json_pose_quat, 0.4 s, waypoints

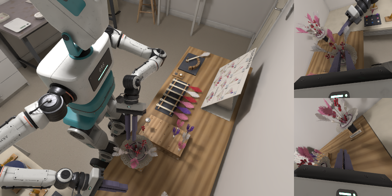R 376 -398 136, 84 20 -50, -30 -59 -75, 4. L 343 -197 221, 18 -67 -72, -98 -3 -22, 18. Base. Camera 516 -488 1006, -18 55 -82, 96 29 -1
{"right": {"position": [0.376, -0.398, 0.136], "rotation": [0.297, -0.795, 0.342, -0.404], "gripper": 0.004}, "left": {"position": [0.343, -0.197, 0.221], "rotation": [0.178, 0.637, -0.674, 0.330], "gripper": 0.018}, "base": [0.000, 0.000, 0.000]}

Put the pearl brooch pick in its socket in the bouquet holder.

{"right": {"gripper": 0.007}, "left": {"position": [0.350, -0.059, 0.201], "rotation": [0.216, 0.663, -0.640, 0.322], "gripper": 0.014}}
